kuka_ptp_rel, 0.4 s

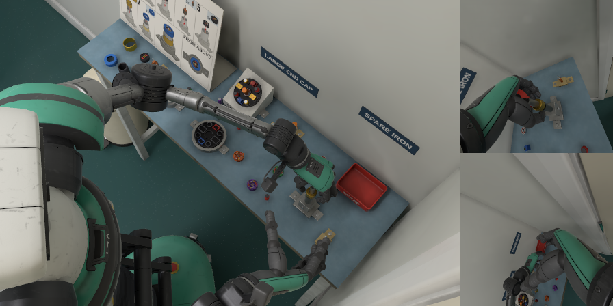R joints 17 13 -20 139 22 -82 110, 436 -10 378, 34 92 -22, 80 -40 -44, 96, tips 15 -12 123, 21 106 124, 4 106 125, -13 107 122, -28 104 102. L joints 35 39 -43 96 46 -60 6, 527 148 108, 1 0 -100, -86 52 0, 32, tips 15 -24 124, 24 -70 125, 6 -70 125, -10 -41 66, -21 -39 60. Torso joints 390. Base. Camera 320 -202 1166, 2 41 -91, 99 -11 -3

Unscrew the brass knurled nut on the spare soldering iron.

R: PTP_REL {A1 -0.03, A2 0.02, A3 0.06, A4 0.01, A5 0.06, A6 0.02, A7 -0.02}
L: PTP_REL {A1 7.77, A2 -2.18, A3 -2.02, A4 -14.27, A5 28.26, A6 -5.33, A7 -46.48}
L: GRIP(33.2)
L: SET_middle({middle_x 0.0, middle_y -1.1, middle_z 0.0})
